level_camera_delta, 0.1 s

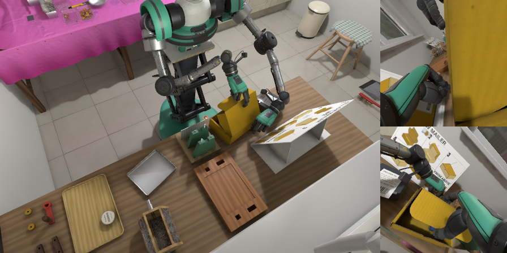R 265 899 746, 4 100 -6, 59 -7 -81, 79, tips 15 4 124, 24 98 125, 6 98 125, -10 40 66, -21 39 60. L 359 1026 637, -30 91 -28, 66 41 63, 0, tips 14 -43 121, 25 -49 125, 4 -50 126, -10 -42 60, -21 -40 54. Base. Camera 1883, 2 84 54, 100 -3 0

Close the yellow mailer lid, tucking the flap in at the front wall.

R501501499500500500484t500508501i499490501m500488500r500500498l500500498 L500500500500500500501t500500500i500498501m500500500r500501499l500500500 B500500500
